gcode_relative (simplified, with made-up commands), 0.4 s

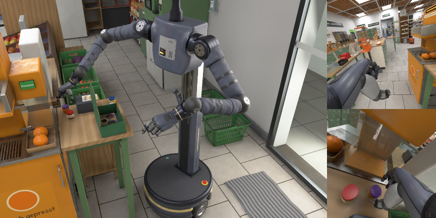R 529 -525 79, 16 5 -99, 79 -61 10, 38, tips 15 11 124, 15 83 126, 7 44 74, -10 40 66, -21 39 60. L 520 281 262, 26 -51 -82, -94 5 -33, 37, tips 15 -11 125, 15 -83 125, 6 -44 75, -10 -40 67, -22 -39 60. Base. Camera 1190 1035 1017, -60 -60 -54, -70 71 -1

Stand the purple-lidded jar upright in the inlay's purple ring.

T1 G91 G1 X1.8 Y0.4 Z-13.0 A0.2 B0.1 C-0.3 S37.2
T2 G91 G1 X0.0 Y0.0 Z0.0 A0.0 B0.0 C0.0 S37.1
